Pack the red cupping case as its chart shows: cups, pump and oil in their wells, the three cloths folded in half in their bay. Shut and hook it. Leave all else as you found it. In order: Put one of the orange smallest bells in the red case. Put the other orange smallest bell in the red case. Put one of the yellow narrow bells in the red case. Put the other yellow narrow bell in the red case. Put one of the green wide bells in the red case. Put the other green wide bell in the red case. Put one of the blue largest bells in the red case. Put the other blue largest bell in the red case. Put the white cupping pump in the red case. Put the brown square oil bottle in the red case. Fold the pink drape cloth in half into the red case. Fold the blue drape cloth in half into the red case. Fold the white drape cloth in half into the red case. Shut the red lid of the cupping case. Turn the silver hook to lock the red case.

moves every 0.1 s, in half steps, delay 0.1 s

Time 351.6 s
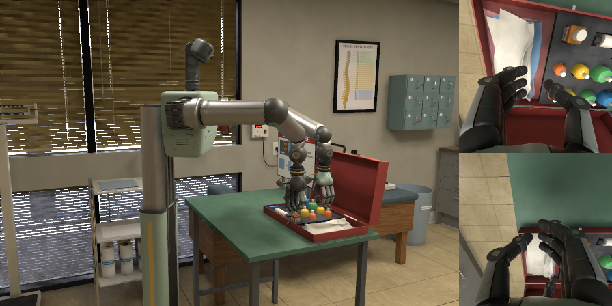C509 R568617639501600500456501590008t500486645i523512646m500512646r477512647e534512583 L602618673498600505456495590028t500523645i523478647m500478646r477478646e557517718

B491488504
B498493503
B500485506
B499471511
B499457516
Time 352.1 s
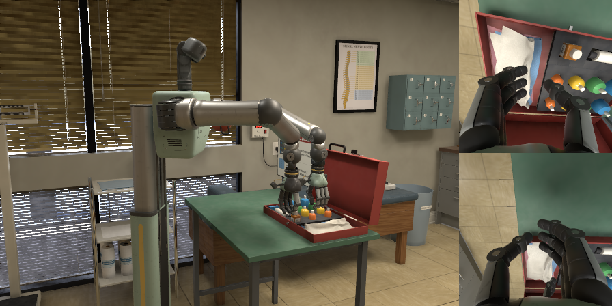C509 R565618636500600499454501589008t500486645i523512646m500512646r477512647e532512576 L599620671497600504454495589028t500523645i523478647m500478646r477478646e551517712

B498447519
B498442521
B498439522
B499442522
B499449520
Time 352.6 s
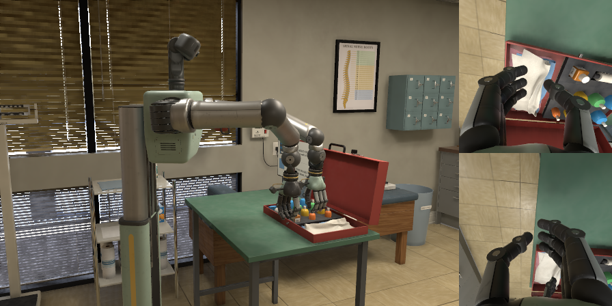C509 R560618614501600500448501585008t500486645i523512646m500512646r477512647e533512553 L591619651497600505448494585028t500523645i523478647m500478646r477478646e541517690

R499498506500500500500 B499457517
B499467513
B499481507
hold
hold
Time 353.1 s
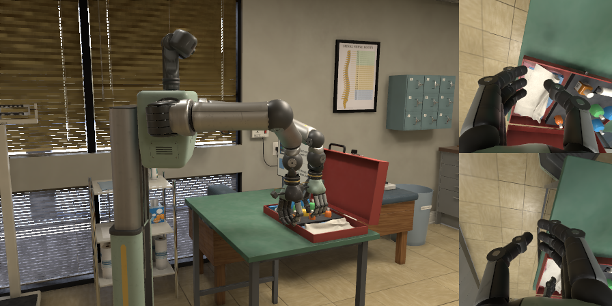C509 R559618602500600500444500583008t500486645i523512646m500512646r477512647e534512542 L588619640497600505443494582028t500523645i523478647m500478646r477478646e537517680

hold
R498500500
hold
hold
hold
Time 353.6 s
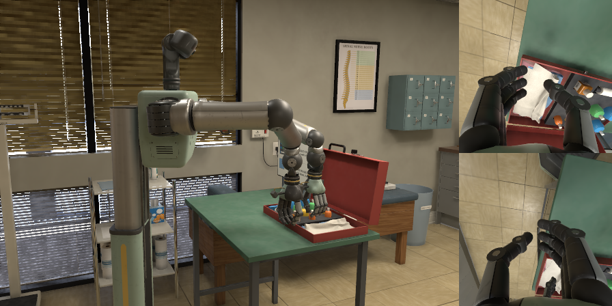C509 R559618603500600500444500583008t500486645i523512646m500512646r477512647e534512542 L588619642497600504443495582028t500523645i523478647m500478646r477478646e537517680

hold
hold
hold
Rt500497500i500503500m500503500r500503500 L497490507500498498500
Rt500493500i500506500m500507500r500507500 L499478515499494496500
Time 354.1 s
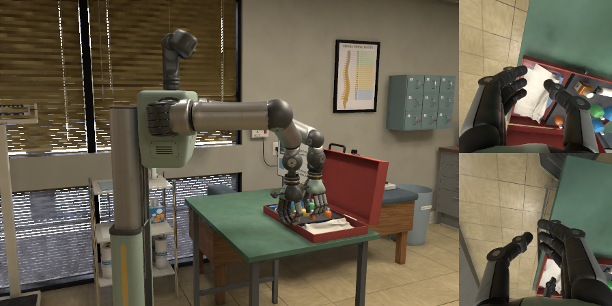C509 R559618603500600500444500583008t500486645i523512646m500512646r477512647e534512542 L588619642497600504443495582028t500523645i523478647m500478646r477478646e537517681

Rt500490500i500510500m500510500r500510500 L499466525498488492500
Rt500488500i500511500m500512500r500511500 L501456535498484490500
Rt500488500i500512500m500512500r500512500 L501446545496482491500
Rt500488500i500512500m500512500r500512500 L503434553495478487500
Rt500488500i500512500m500512500r500512500 L504428558495476485500e473448565
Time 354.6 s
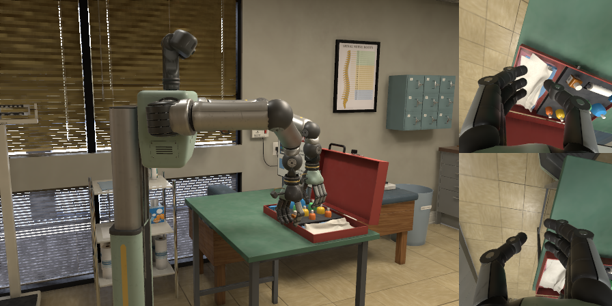C509 R559618603500600500444500583036t500473645i523526646m500526646r477526647e534512542 L589608651505600502432502574028t500523645i523478647m500478646r477478646e533510697

Rt500487500i500512500m500512500r500512500 L505424560495474485500e470446560
Rt500487500i500512500m500512500r500512500 L505420562497474484500e466458561
Ri500508500m500508500 L503424561497474484500e465470557
L505426560495474485500e464470551
L509428561495474485500e462462543
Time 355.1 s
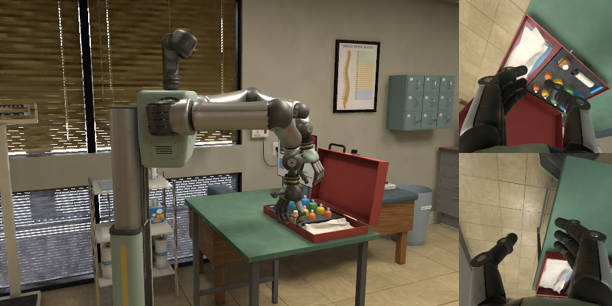C509 R559618603500600500444500583067t500457645i523542646m500542647r477542647e534512542 L591587668520598501418516554028t500523645i523478647m500478646r477478646e522498715

Rt500499500 L516434564495474487500e464464534
L521440567497474486500e468478531
L528448572497472484500e473490528
L532452573497472484500
L537454576496472482500
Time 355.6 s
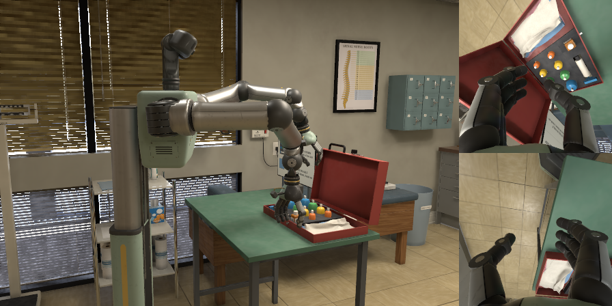C509 R559618603500600500444500583069t500456645i523542646m500543646r477543647e534512542 L598571687533594503410530531028t500523645i523478647m500478646r477478646e513492725

L537456576496472482500
L535456576497474484500
L536456574497474484500
L537456576496472482500e493494506
L536456574496472482500e497498503
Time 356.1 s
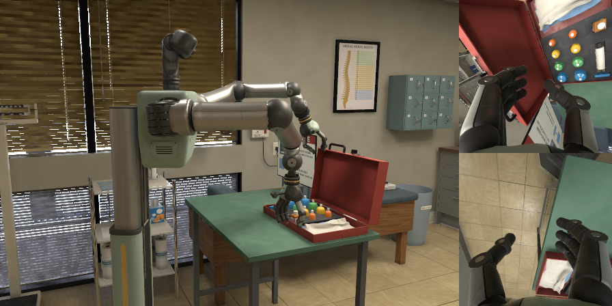C509 R559618603500600500444501583069t500456645i523542646m500543646r477543647e534512542 L609560709545589509411545506028t500523645i523478647m500478646r477478646e508491730

L536454574496472482500e498506502
L536456574496474482500e505504497
L536458574497474484500
L536460572497474484500
L533472558497478486500
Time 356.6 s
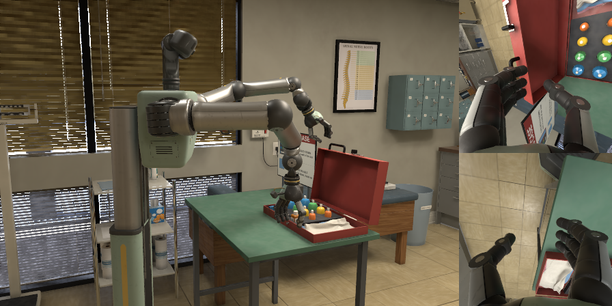C509 R559618603500600500444501583069t500456645i523542646m500543646r477543647e534512542 L620548731554582518420557481028t500523645i523478647m500478646r477478646e508492730

L531486547497484488500
L528500535498488492500
L524508526501492494500
L524520517501496496500
L523528513
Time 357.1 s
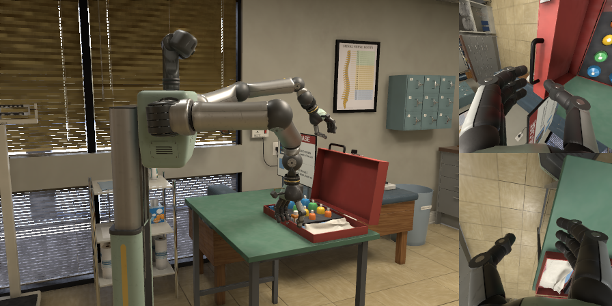C509 R559618603500600500444501583069t500456645i523542646m500543646r477543647e534512542 L628547742558578523427562471028t500523645i523478647m500478646r477478646e512493726

L518526506
L513518501
L504508501
L498500498
hold
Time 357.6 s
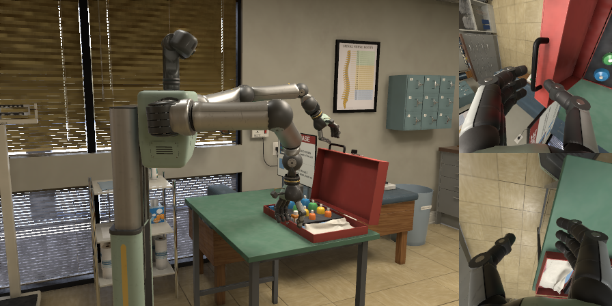C509 R559618603500600500444500583069t500456645i523542646m500543646r477543647e534512542 L634553745558578524428563470028t500523645i523478647m500478646r477478646e517497723

hold
hold
hold
L497498495
R499500496 L496496493
hold
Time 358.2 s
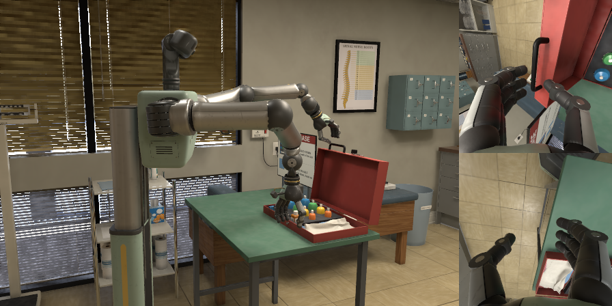C509 R559618603500600500444500583069t500456645i523542646m500543646r477543647e534512542 L634553744558578524428563470028t500523645i523478647m500478646r477478646e517497723

R497498497
hold
hold
L502504500500498500500
L509510502
L515514503
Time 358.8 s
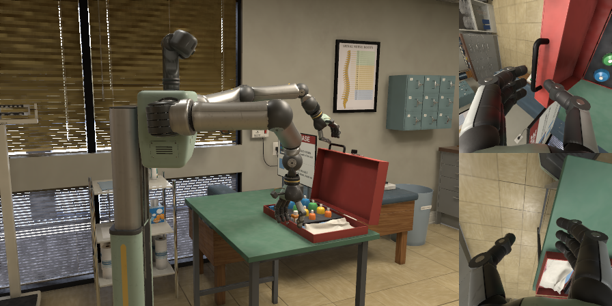C509 R559618603500600500444501583069t500456645i523542646m500543646r477543647e534512542 L635554744558578524428563470028t500523645i523478647m500478646r477478646e518498721

L519516504500500500500
L517518504
L513514503
L507514503
L505514503
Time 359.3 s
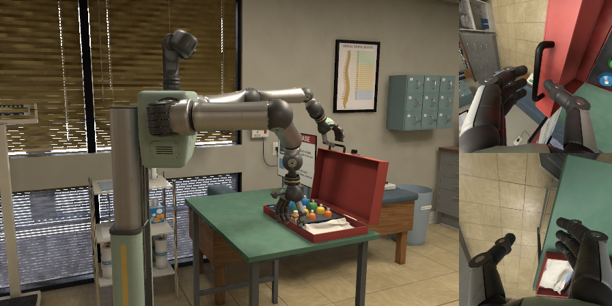C509 R559618603500600500444500583069t500456645i523542646m500543646r477543647e534512542 L640558746558578524428563470028t500523645i523478647m500478646r477478646e524501714

L504514501
L504510499
L500504498
hold
hold
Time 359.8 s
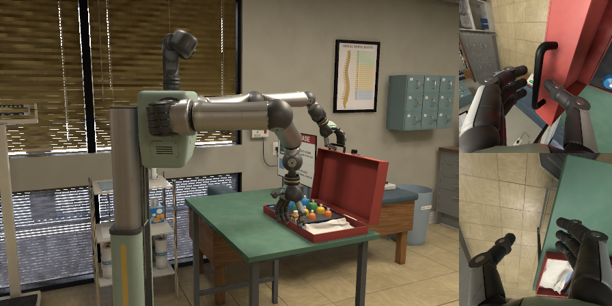C509 R559618603500600500444501583069t500456645i523542646m500543646r477543647e534512542 L643562747558578524428563470028t500523645i523478647m500478646r477478646e528505708

hold
L491498496
Lt500498500i500502500m500501500r500501500
Lt500495500i500505500m500505500r500505500
L491500496t500491500i500509500m500508500r500508500
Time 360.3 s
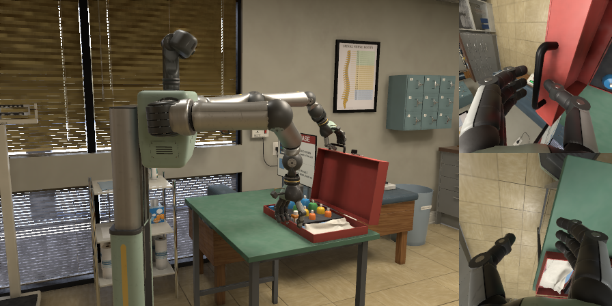C509 R559618603500600500444501583069t500456645i523542646m500543646r477543647e534512542 L643562747558578524428563470027t500522645i523479647m500478646r477478646e528505708

Lt500495500i500505500m500511500r500511500
L491500496t500495500i500505500m500505500r500505500
L491502496t500495500i500505500m500505500r500505500
L491502496t500496499i500502500m500501500r500501500
L493500495t500499500i500501500m500501500r500501500
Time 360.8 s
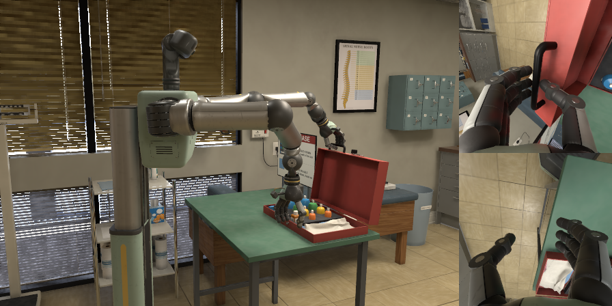C509 R559618603500600500444501583069t500456645i523542646m500543646r477543647e534512542 L642563747558578524428563470010t500515645i523487647m500487647r477487647e528505709

Lt500499500i500501500m500501500r500501500
Lt500496498i500503499m500503499r500503499
Lt500492497i500505498m500504498r500505498
hold
Lt500495498m500503499
Lr500503499
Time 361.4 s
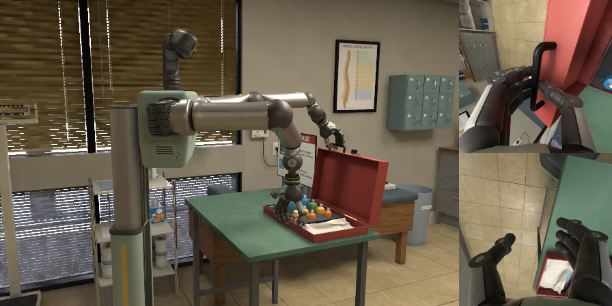C509 R559618603500600500444500583069t500456645i523542646m500543646r477543647e534512542 L642563747558578524428563470003t500511644i523490646m500490646r477490646e528505709

hold
L489496494
L486494493i500502500
L482494492
L477492491502500498500t500497499
L470490486503500495500
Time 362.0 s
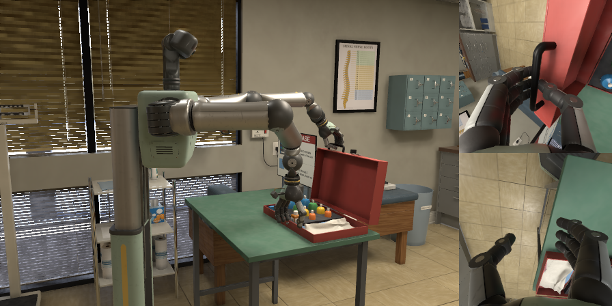C509 R559618603500600500444500583069t500456645i523542646m500543646r477543647e534512542 L640563746559577525429564470003t500511644i523490646m500490646r477490646e523504716

L464490485503500495500
L459490482501500496500i500501499e462488543
L455490481501500494500t500497499r500502499
L450490478503502493500m500501500r500502500
L445492475502502491500
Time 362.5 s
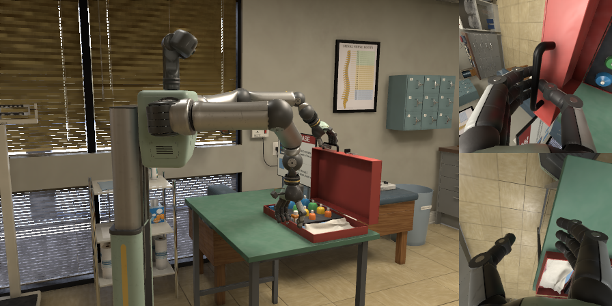C509 R559618603500600500444500583069t500456645i523542646m500543646r477543647e534512542 L630561742563573526432568472003t500511644i523491646m500490646r477490646e510501731

L443492473502500491500t500497499i500501500
L441494474502500491500r500501500
L443496473505500493500t500498499
L443500473505500493500i500501500
L443502473502500491500t500498499i500499500m500499500r500500499
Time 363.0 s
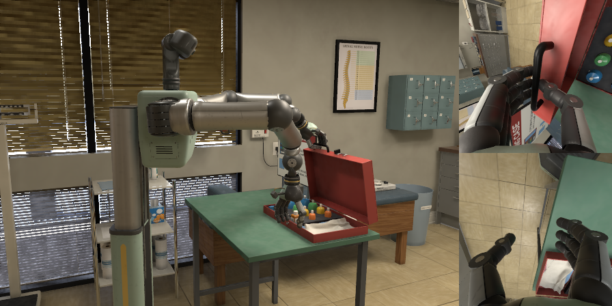C509 R559618603500600500444500583069t500456645i523542646m500543646r477543647e534512542 L615562736568567529438574474005t500513645i523491646m500490646r477490647e496504742

L443504473502500491500t500498499m500499500e462508523
L444506475502500491500
L444510475503500493500t500497499i500501500m500501500
L445512475505500493500t500494498r500501500
L445514475504500491500t500493498m500502500r500502500
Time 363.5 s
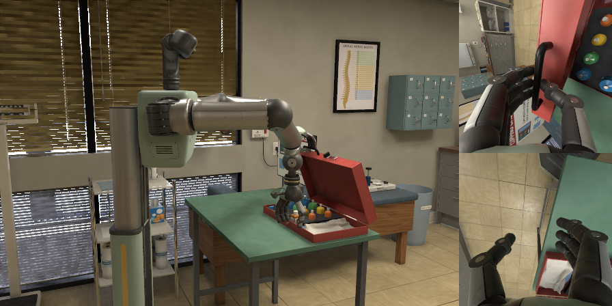C509 R559618603500600500444500583069t500456645i523542646m500543646r477543647e534512542 L600565730573561531444579477006t500514645i523490646m500490646r477490646e485508749

L445518475502500491500
L445518475503500493500t500494498
L445522475503500493500t500496498r500501500
L448522476504500491500m500499500
L448526476504500491500t500497499i500499500r500499500
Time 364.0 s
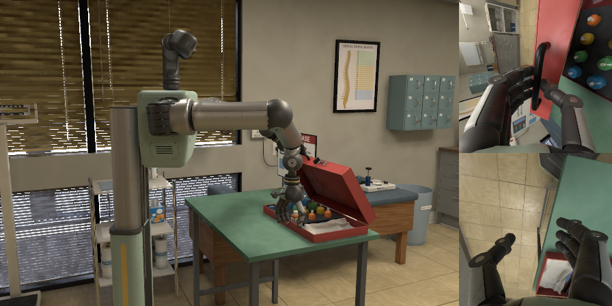C509 R559618603500600500444500583069t500456645i523542646m500543646r477543647e534512542 L588571725577555532449583478005t500514646i523491646m500491646r477491646e477512752

L450528478503500493500
L452530478503502493500t500497499
L452534478505502493500
L455532481503500493500
L461530482501500494500t500497499
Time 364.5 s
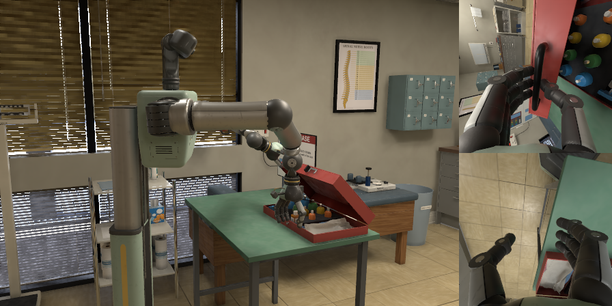C509 R559618603500600500444501583069t500456645i523542646m500543646r477543647e534512542 L575581719581548534456588482007t500515646i523490646m500490646r477490646e466518754

L468530484503500493500
L470530484503500493500
L472526486501500494500t500496498e527522494
L473526487501500494500e537532492
L471532488502500491500t500495498e552546483
